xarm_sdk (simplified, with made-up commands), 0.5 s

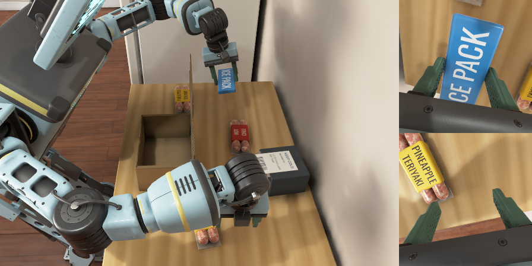R 649 -264 892, -4 21 -98, 99 17 0, 76. L 565 286 922, 24 2 -97, -96 -12 -24, 58. Base. Camera 641 -790 1623, -11 74 -66, 99 16 0
right.set_servo_cartesian([648.9, -264.1, 891.7, -179.7, -12.1, 99.9])
right.set_gripper_position(587)
left.set_servo_cartesian([565.4, 286.0, 921.9, -166.3, -0.7, -82.9])
left.set_gripper_position(450)
base.move(0.0, 0.0, 0.0)

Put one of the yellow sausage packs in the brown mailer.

right.set_servo_cartesian([648.3, -264.6, 892.0, -179.8, -12.1, 99.9])
left.set_servo_cartesian([564.8, 285.4, 922.9, -166.2, -0.7, -82.9])
left.set_gripper_position(430)
base.move(-77.1, -77.4, 7.7)
